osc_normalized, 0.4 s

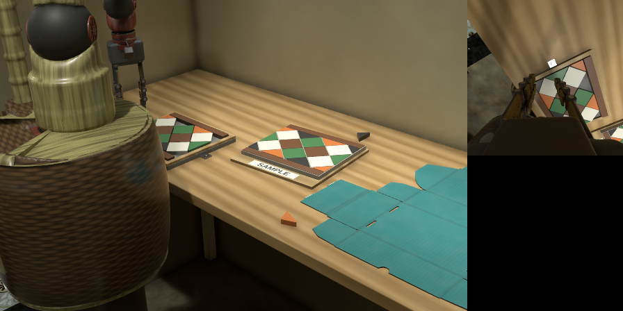R 291 376 92, 0 -1 -100, 98 -21 0, 44. Base. Camera -281 -1201 709, 44 79 -43, 86 -51 -5

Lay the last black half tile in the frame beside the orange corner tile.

[-0.035, 0.606, -0.003, -0.004, 0.001, -0.586, 0.33, 0.000, 0.000, 0.000]
